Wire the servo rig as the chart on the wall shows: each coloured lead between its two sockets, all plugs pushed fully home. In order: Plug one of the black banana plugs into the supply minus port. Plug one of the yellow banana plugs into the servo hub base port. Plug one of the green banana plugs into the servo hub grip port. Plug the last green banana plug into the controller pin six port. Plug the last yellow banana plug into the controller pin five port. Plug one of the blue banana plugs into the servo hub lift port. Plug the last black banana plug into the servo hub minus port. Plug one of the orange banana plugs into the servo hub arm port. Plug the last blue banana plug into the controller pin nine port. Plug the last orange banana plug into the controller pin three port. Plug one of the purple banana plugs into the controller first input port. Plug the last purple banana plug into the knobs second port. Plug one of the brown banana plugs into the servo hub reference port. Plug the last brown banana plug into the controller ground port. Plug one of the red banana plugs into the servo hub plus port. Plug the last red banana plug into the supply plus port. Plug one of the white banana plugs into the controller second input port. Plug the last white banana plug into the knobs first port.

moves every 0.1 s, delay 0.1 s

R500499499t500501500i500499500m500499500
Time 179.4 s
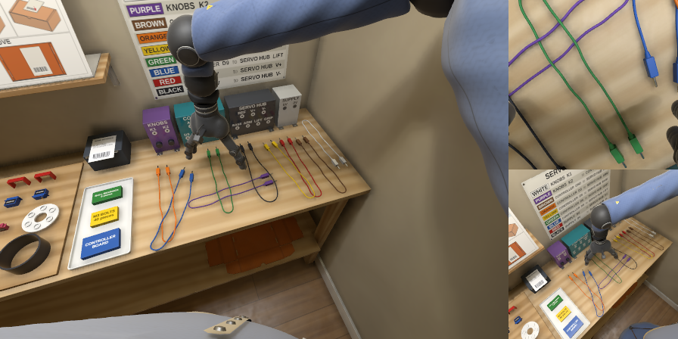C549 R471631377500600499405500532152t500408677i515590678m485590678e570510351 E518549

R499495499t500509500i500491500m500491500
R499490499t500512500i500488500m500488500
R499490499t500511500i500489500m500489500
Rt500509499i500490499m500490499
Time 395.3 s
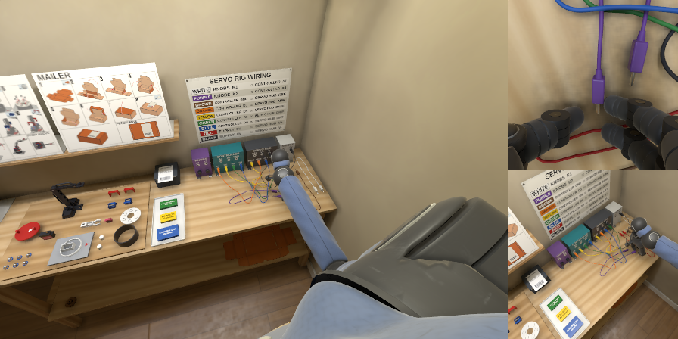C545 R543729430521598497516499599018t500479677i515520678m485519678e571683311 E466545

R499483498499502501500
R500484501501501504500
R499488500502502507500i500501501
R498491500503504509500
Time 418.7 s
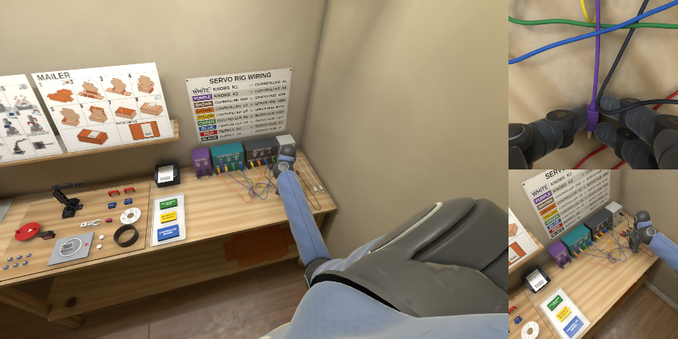C545 R539728438500600500550500587006t500484677i515513678m485512678e556684313 E466545

Rt500500499i500502499m500503499
Rt500495500i500507500m500508500
Rt500494500i500508500m500508500
Rt500494500i500507500m500507500
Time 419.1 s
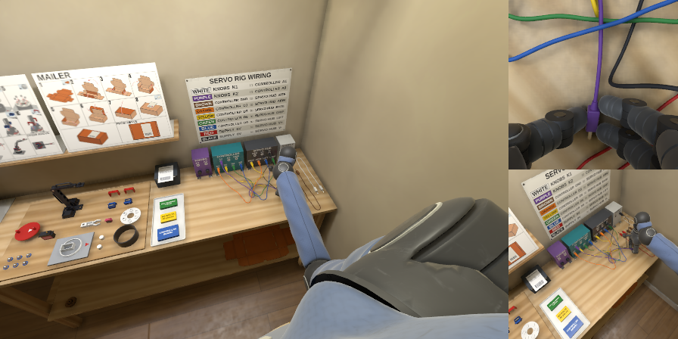C545 R539730438500600500550500587011t500482676i515516678m485515678e555684312 E466545

Ri500503500m500503500
Rt500499500
hold
hold
hold
Rm500499500
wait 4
Ri500499500
R500499498t500503499i500497499m500498499
R500501498t500501500i500499500m500500501
R500502499t500503499i500498499m500498499
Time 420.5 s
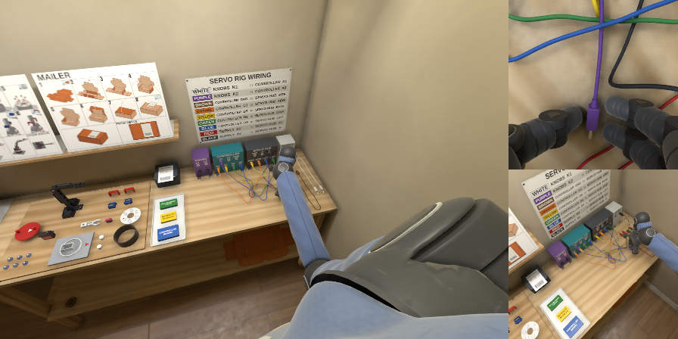C545 R539730437500600500550500587020t500478676i515521678m485520678e555684312 E466545

Rt500505499i500496499m500496499
Rt500507498i500495498m500495498
Ri500496499m500496499
Ri500497500m500497500
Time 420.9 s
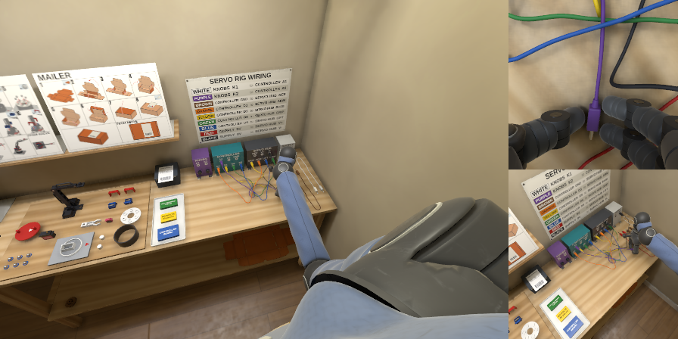C545 R539730438500600500550500587013t500481675i515517677m485517677e555684313 E466545

Rt500503500i500498500m500498500
Ri500498500m500498500
Rt500504499i500497499m500497499
R500500499t500504499
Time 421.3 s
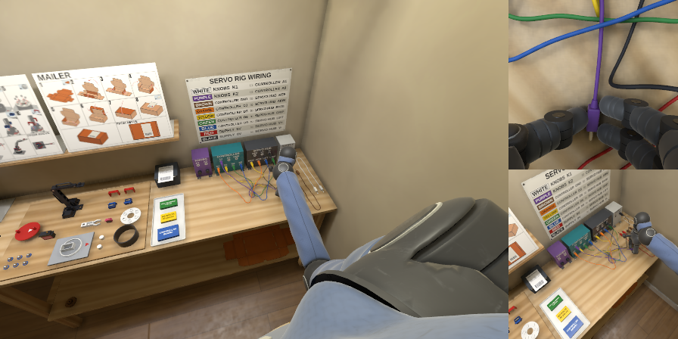C545 R539730438500600500550500587009t500484675i515515677m485515676e555684313 E466545

R500499499t500505499i500495499m500496499
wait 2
Rt500506498m500496499
Rm500495499
hold
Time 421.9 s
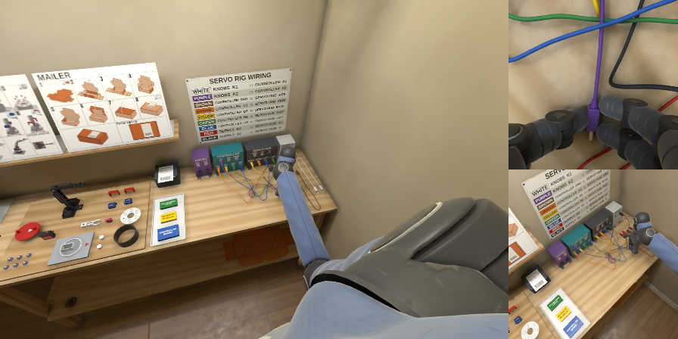C545 R539730438500600500550500587008t500484675i515515677m485515677e555684312 E466545

Ri500495499
R500498498500499500500t500507497i500494498
R500491498m500495498
R500484498500498500500m500494498
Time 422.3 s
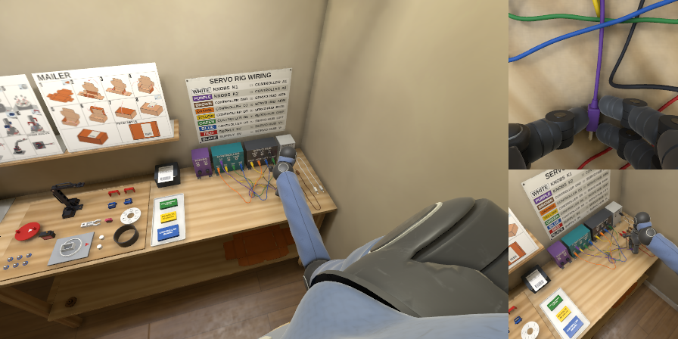C545 R539730437500600500549500587008t500484675i515515677m485514677e555684312 E466545

R501479497500494500500t500507498
R500478495500491500500
R498478496500489500500
R496480497501488500500
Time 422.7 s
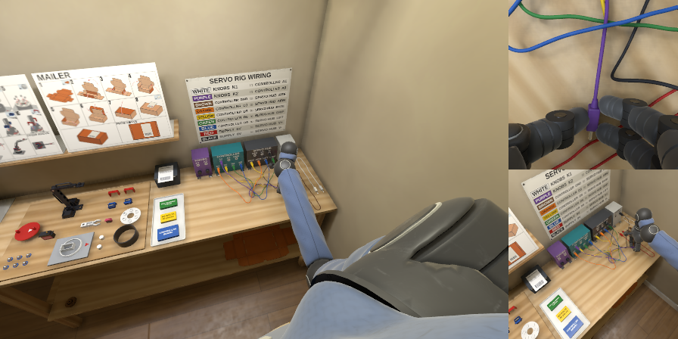C545 R539722436500600500542500591007t500484675i515515677m485514677e557684313 E466545

R492481498501486500500
R489481499501483500500e496498506
R487481499501482500500
R487481499501482500500
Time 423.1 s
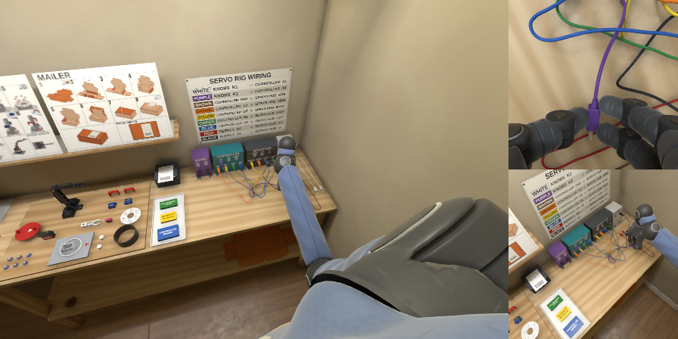C545 R536714436500600501521499598007t500485675i515515677m485514677e557683313 E466545

R487481499501482500500
R486482500501482500500t500508497i500493498
R483486500500483500500
R480490501500484500500
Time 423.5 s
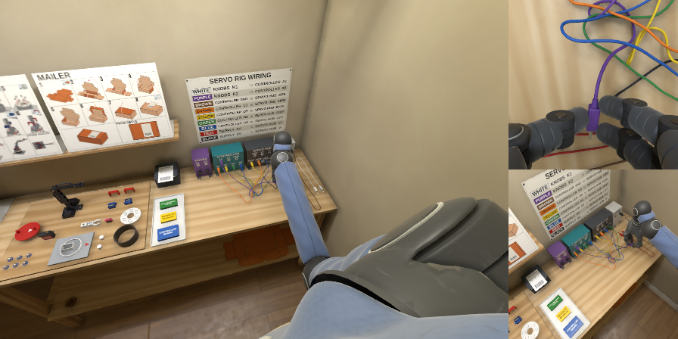C545 R530707436500600503492497600007t500485675i515515677m485514677e554683315 E466545

R478493502500485500500
R477495503500485500500
R475496503500485500500
R474497502500485500500
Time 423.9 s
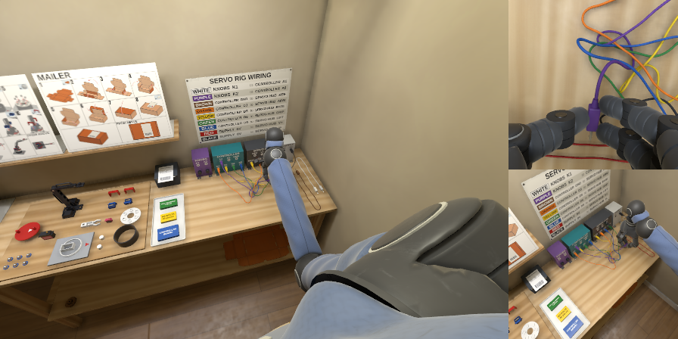C545 R521704438500600502469498595007t500485675i515515678m485514677e548682317 E466545

R475496503501485500500
R475496503501485500500
R475497502500486500500
R475497503500485500500
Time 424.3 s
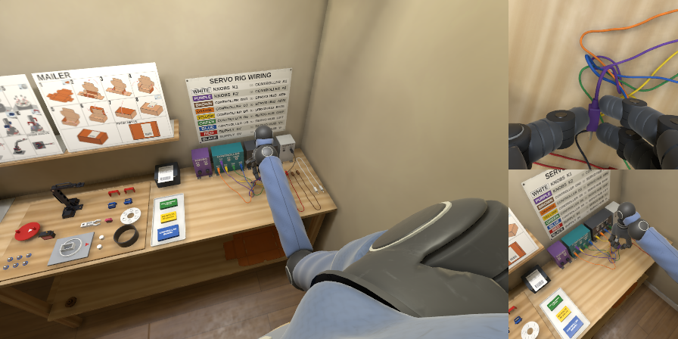C545 R509703439499600503447497585007t500485675i515515678m485514677e541681319 E466545

R475496503501485500500
R475496502500485500500i500492497
R475496503500485500500
R475496503501485500500
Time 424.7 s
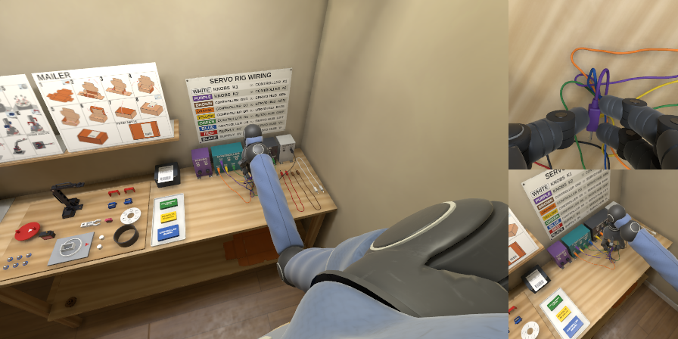C545 R498703441499600502429498571007t500485675i515515678m485514677e534679322 E466545

R475497502501485500500
R475496503500485500500
R475496503500485500500
R475497503500486500500
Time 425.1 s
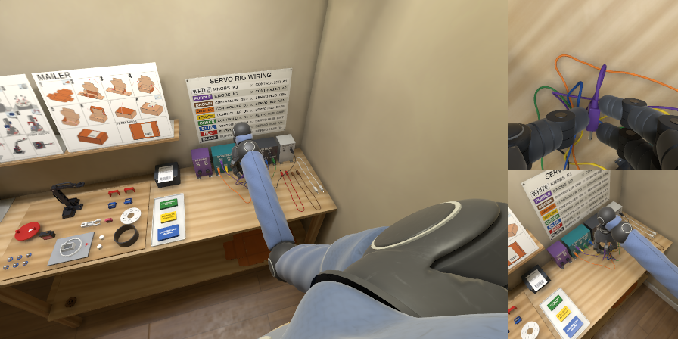C545 R487702443499600502415498552007t500485675i515515678m485514677e527677325 E466545

R475497503501486500500
R477498503501487500500
R478498503500488500500
R478499504500488500500
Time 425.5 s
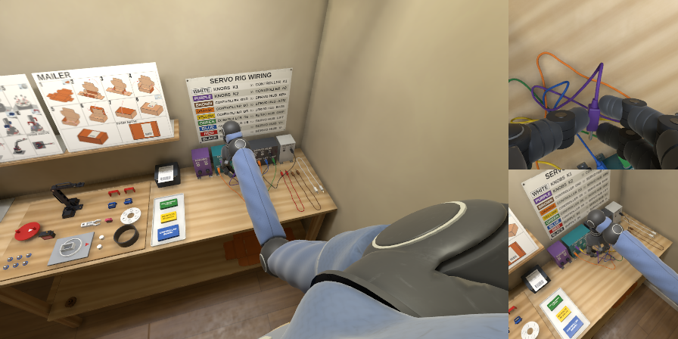C545 R477702445499600502405499533007t500485675i515515678m485514677e521675327 E466545

R477500504500488500500
R477499503500488500500
R477499503500488500500
R478500504500488500500
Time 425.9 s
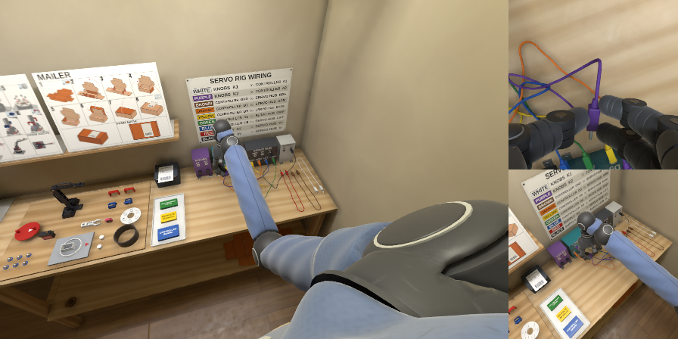C545 R467702447500600501401499514007t500485675i515515678m485514677e515671331 E466545

R478499504500488501500
R478499503500488501500
R477499504501488500500
R477499504501488500500
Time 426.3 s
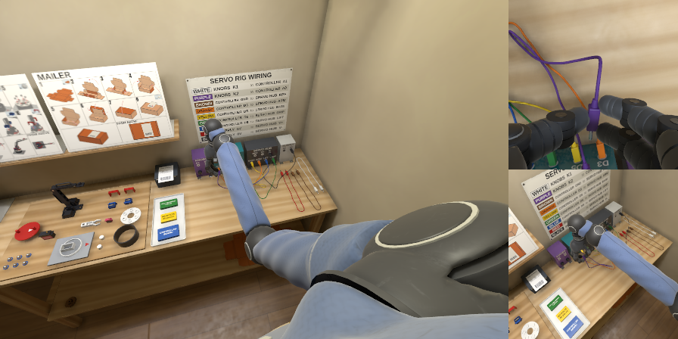C545 R457703449499600500400499495007t500485675i515514678m485514677e509668334 E466545

R478500504500488500500
R477500505500489500500
R478504512500490500500
R480507519500492501500
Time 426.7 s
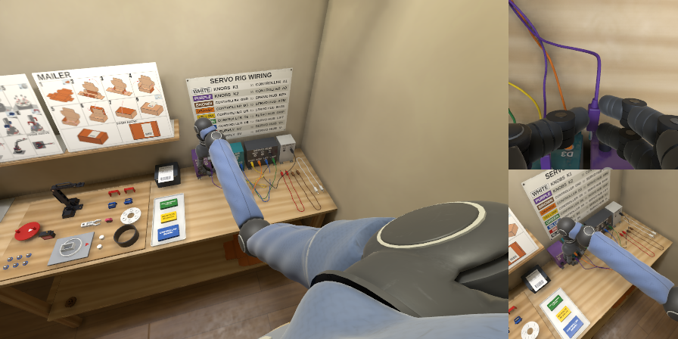C545 R447704452500600500403500477007t500485675i515514678m485514677e504663338 E466545

R486508521501495501500
R491507519
R496503511
hold
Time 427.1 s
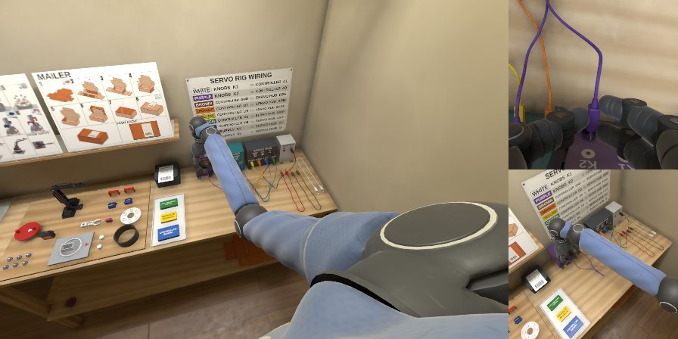C545 R440708461500600500405500469007t500485675i515514678m485514677e501655347 E466545

hold
hold
R500498499500500500500
R500499500501500500500
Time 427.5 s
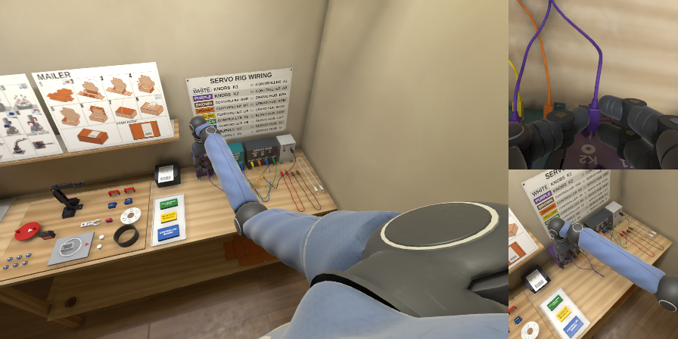C545 R440708462499600501405499469007t500485675i515514678m485514677e501655347 E466545

R500499500504500501500
R500499499505500501500
R500499499506500501500
R500499499506500502500
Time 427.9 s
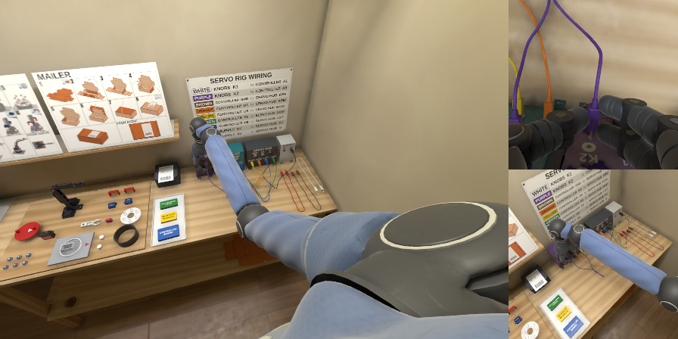C545 R440709462498600505405500469007t500485675i515514678m485514677e503657346 E466545

R500499499506500502500
R500499500505500502500
R499499501505499502500
R499498502
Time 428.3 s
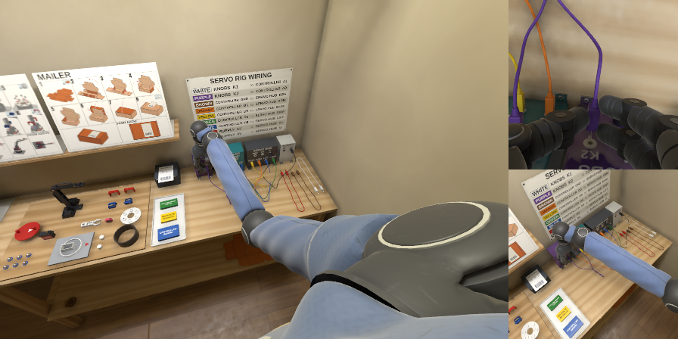C545 R440709463496599513405500469007t500485675i515514678m485514677e507661343 E466545

R499499504
R498498504
R499498502501501500500
hold
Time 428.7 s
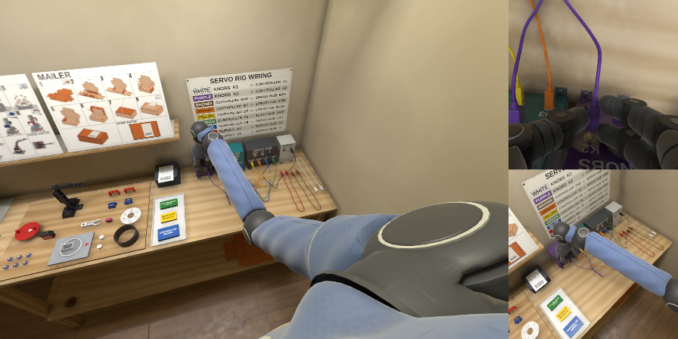C545 R439709465495599516405500468007t500485675i515514678m485514677e508661344 E466545

hold
hold
hold
R499498500t500510496i500490496m500491497
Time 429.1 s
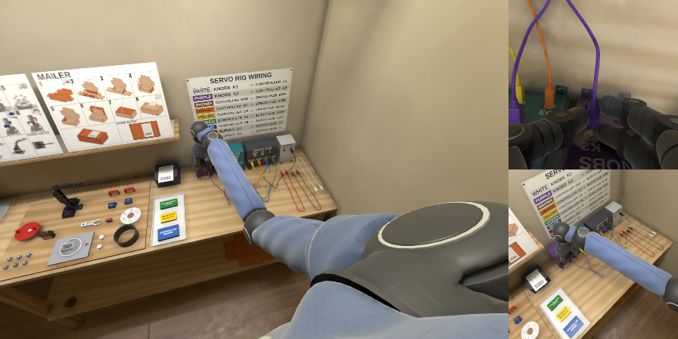C545 R439709465495599516405500469007t500485675i515514677m485514677e509661344 E466545

R499498502t500519491i500483492m500484493
R499497503t500524488i500479490m500480491
R499497503t500518492i500484493m500485494
R499498501t500506498i500495499m500495499
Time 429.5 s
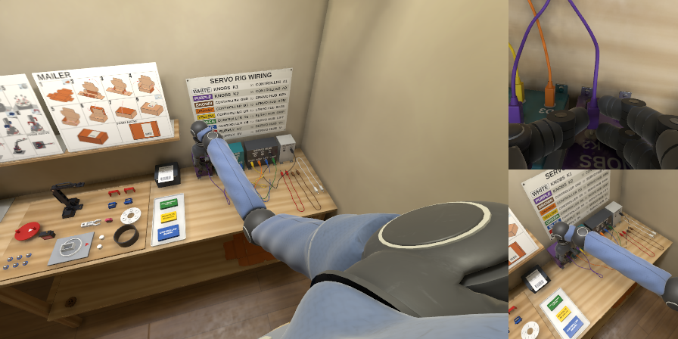C545 R439709466495599516405500469006t500485675i515513677m485514677e508660345 E466545

R500498499t500498500i500501500m500501500
R500499499i500502500m500502500
Ri500501500
hold
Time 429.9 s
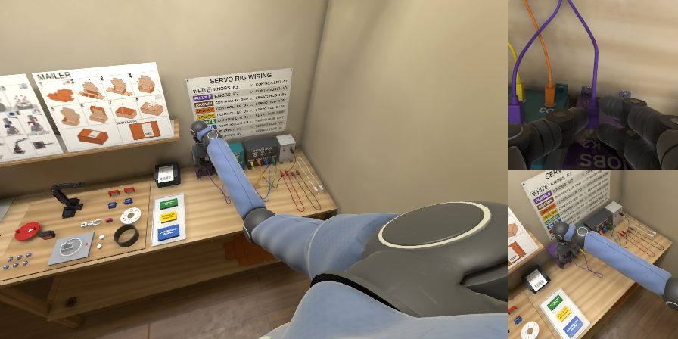C545 R439709466495599516405500469009t500483676i515515677m485515678e508660345 E466545

R500498498499500500500
R500499495495501499500
R500500492492503498500
R500500490490504497500i500501500
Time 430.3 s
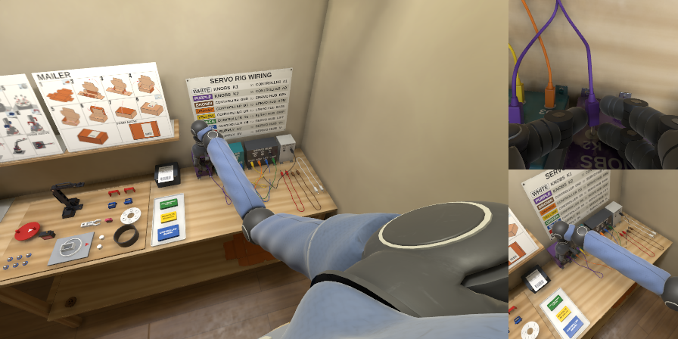C545 R439709465496599513405500470010t500483675i515516678m485516677e507659345 E466545

R501500490490504497500t500501502i500497501m500498501
R500499493494502498500t500502502i500496501m500497501
Rt500502501
R501498499t500505500i500494500m500495500
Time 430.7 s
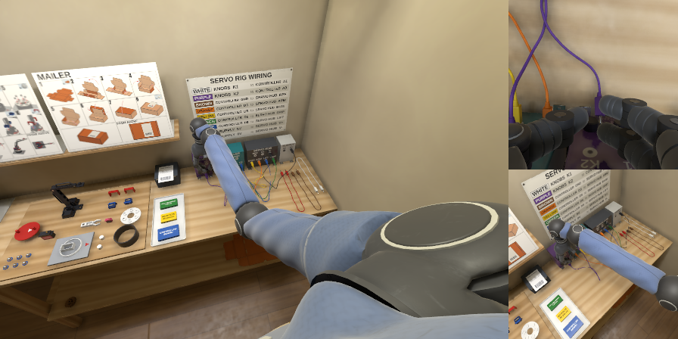C545 R440710462499600500403499475008t500484677i515514678m485515678e502655347 E466545

Rt500506500i500494500m500495500
Rm500495500
R499498500t500501499i500498499m500499499
Rt500508496i500493497m500493497
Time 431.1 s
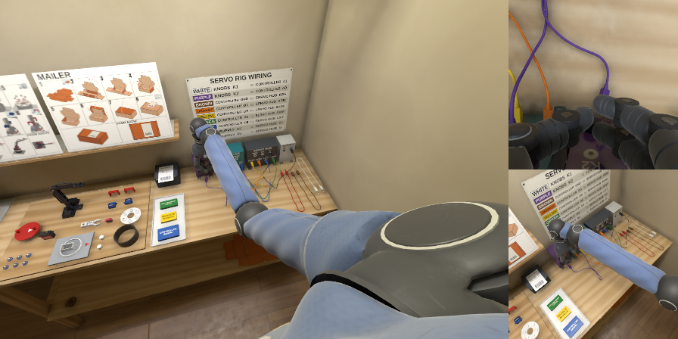C545 R440710462500600500403500475000t500489677i515508679m485509678e502655348 E466545

R499497500t500517492i500486494m500486494
R499497501t500525487i500480490m500480491
R499497502t500522488
R499497503t500515492i500487494m500488495
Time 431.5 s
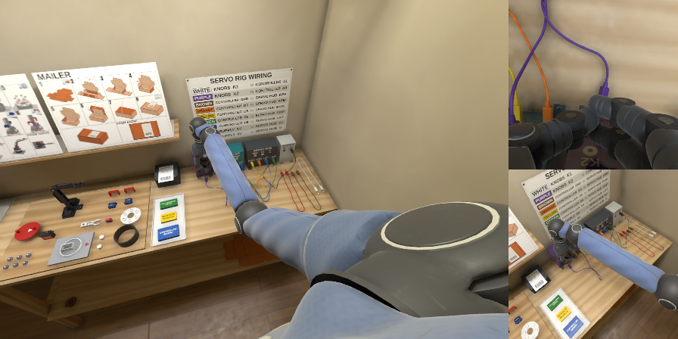C545 R439710463500600500403500475000t500495675i515504677m485504676e502654348 E466545

R499497503t500509495i500492496m500493497
R499497502t500503498i500497498m500498499
R499498500t500497501i500502501m500502501
R499498499m500503501
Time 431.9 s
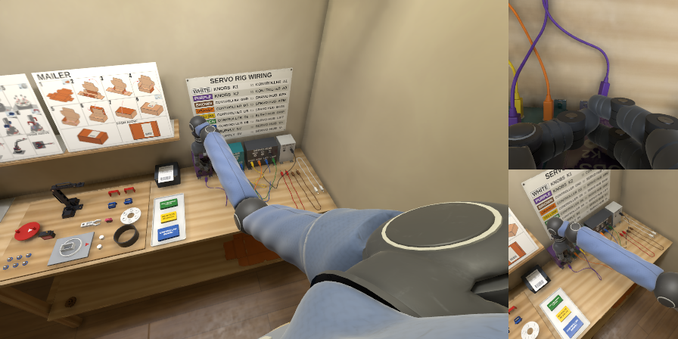C545 R439709464500600500403500475000t500494675i515504677m485504677e501653350 E466545

Rt500498500
Rt500499500
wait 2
R500499499t500497501i500503500m500502500
R500500499t500492501i500509500m500507500
Rt500489501i500512500m500511500
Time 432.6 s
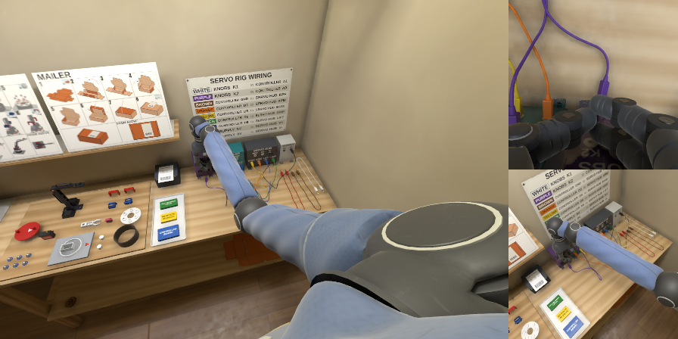C545 R439710465500600500403500475000t500492675i515506678m485507677e501652350 E466545

R501498497t500491501m500509501
R502498493m500506501
R502498490
R501498492m500501500
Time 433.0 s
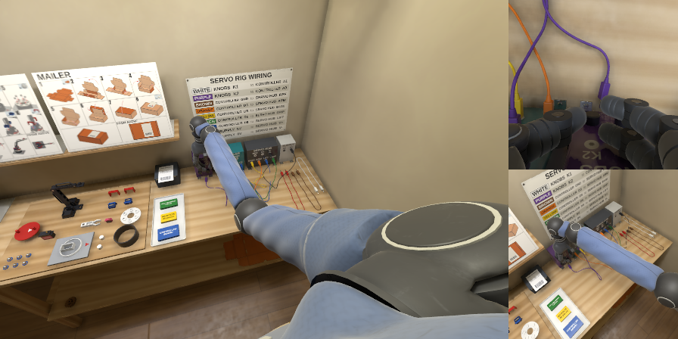C545 R439710464500600500403500475013t500481676i515517678m485517678e501653349 E466545

Rt500504500i500496500m500496500
R500499498t500505500m500495500
Rt500505500i500496500m500495500
Rt500505500i500495500m500495500
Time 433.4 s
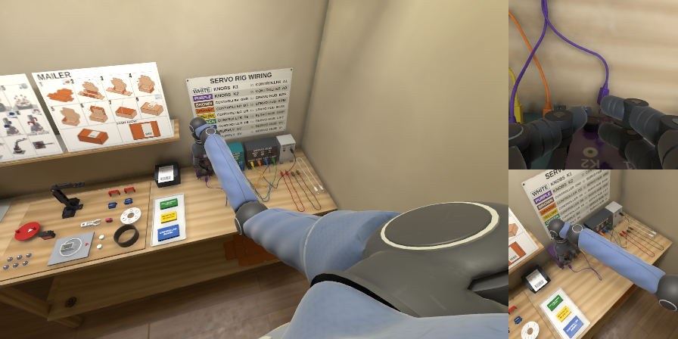C545 R440710462500600500403500475009t500483677i515515678m485515678e502655348 E466545

Rt500505500i500495500m500495500
R500498499t500505500m500495500
Rt500504500i500495500m500495500
Rt500503499i500497499m500497499
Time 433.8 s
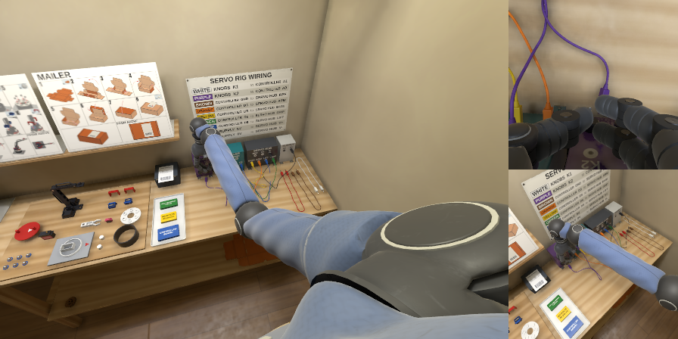C545 R440710462500600500403500475000t500489677i515510678m485510678e502655348 E466545

R499498500t500512495i500491497m500490496
R499497502t500521489i500484492m500483492
R498496503t500526485i500480490m500479489
R498497502t500517490i500486493m500486493
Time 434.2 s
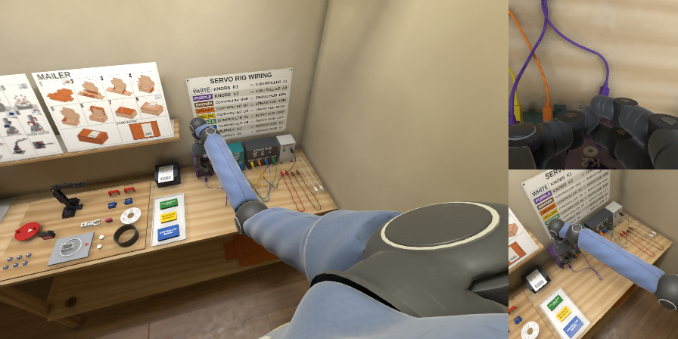C545 R440710463500600500403500475000t500495675i515505677m485505677e502654349 E466545

R499498502t500510495i500492497m500491496
R499498502t500505497i500496498m500495498
R499497501t500500499i500500501m500499499
Rt500498501i500502501m500502501
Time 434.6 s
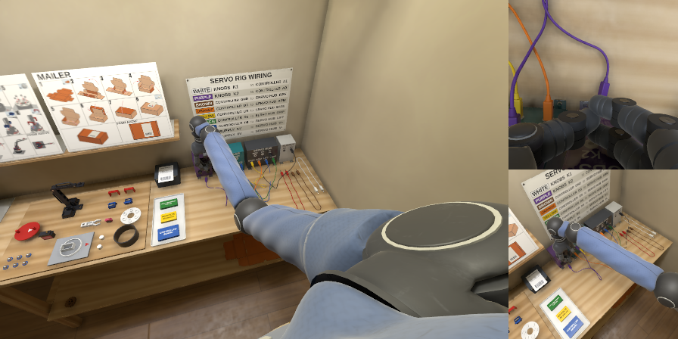C545 R439710464500600500403500475000t500495675i515505677m485504677e501653350 E466545

Rt500499500
Rt500499500m500501500
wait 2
R500498494t500496500i500504500m500504500
R501497489t500490501i500510500m500510501
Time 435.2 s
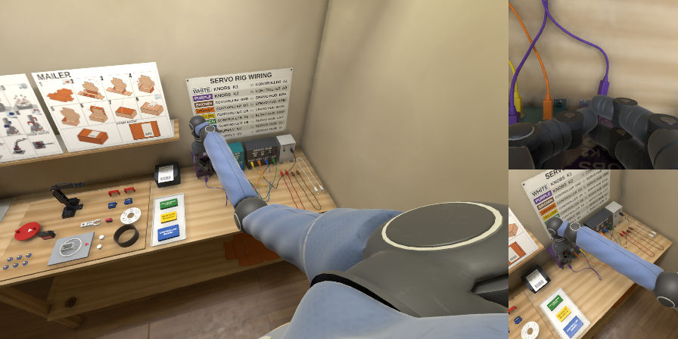C545 R439709465500600500403500475000t500493675i515506678m485506677e501652350 E466545

R501497488t500486501i500513500m500514501
R501498488500501500500i500511501
R499500489
R498502490500502499500
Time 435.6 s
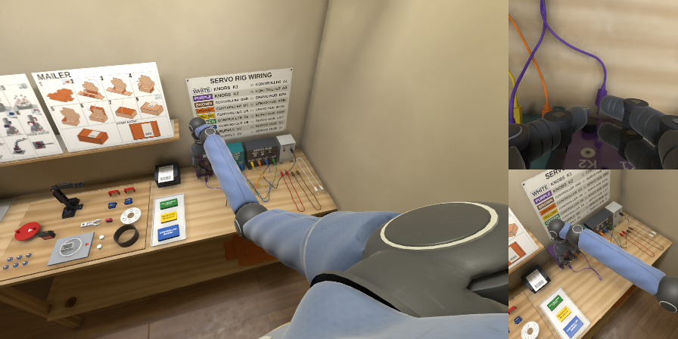C545 R439709460499600501403499475015t500481676i515518678m485518678e502656346 E466545

R498503491t500500501i500501500
R498504491500502500500
R497504492500502500500
R497503492500502500500m500499500
